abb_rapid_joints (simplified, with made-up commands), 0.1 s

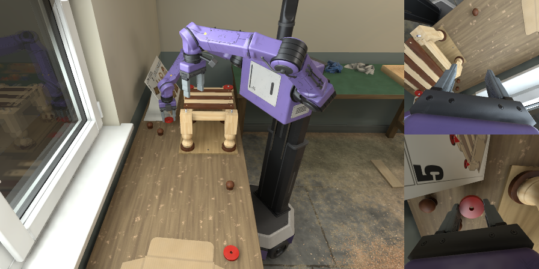R joints 118 75 31 104 71 68 113, 430 -426 54, 0 0 -100, -96 27 0, 53. L joints 135 7 69 77 -9 -108 23, 465 -27 423, 0 1 -100, 95 30 0, 66. Torso joints 825. Base. Camera 893 802 897, -39 -70 -60, -87 49 0
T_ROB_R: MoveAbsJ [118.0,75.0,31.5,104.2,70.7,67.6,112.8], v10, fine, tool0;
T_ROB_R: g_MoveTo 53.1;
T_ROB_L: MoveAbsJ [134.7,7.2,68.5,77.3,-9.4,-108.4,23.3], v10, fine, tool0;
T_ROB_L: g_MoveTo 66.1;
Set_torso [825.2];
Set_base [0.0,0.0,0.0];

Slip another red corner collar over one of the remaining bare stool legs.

T_ROB_R: MoveAbsJ [126.3,75.7,32.3,109.8,68.6,78.3,112.9], v400, fine, tool0;
T_ROB_R: g_MoveTo 40.1;
T_ROB_L: MoveAbsJ [134.6,7.1,68.5,77.2,-9.4,-108.4,23.2], v10, fine, tool0;
